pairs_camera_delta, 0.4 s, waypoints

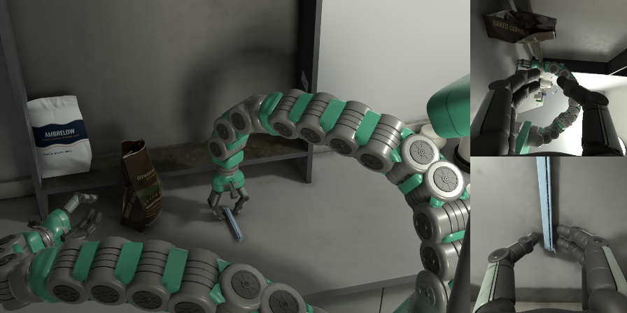R -19 158 2017, 1 81 58, -95 18 -24, 26, tips 0 -22 145, 12 21 147, -12 21 147. L -335 119 1654, 53 -39 75, 6 -87 -50, 25, tips 0 22 146, 12 -21 147, -12 -21 147. Camera 1312, -1 -82 -58

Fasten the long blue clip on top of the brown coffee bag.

R: position x=+0 y=+0 z=+0 rotation rx=+0.1 ry=+0.0 rz=+0.0 grip=-11 thumb thumb_x=+0 thumb_y=+6 thumb_z=+0 index index_x=+0 index_y=-6 index_z=+0 middle middle_x=+0 middle_y=-6 middle_z=+0 | L: position x=+0 y=+0 z=+0 grip=+1 thumb thumb_x=+0 thumb_y=+0 thumb_z=+0 index index_x=+0 index_y=+0 index_z=+0 middle middle_x=+0 middle_y=+0 middle_z=+0
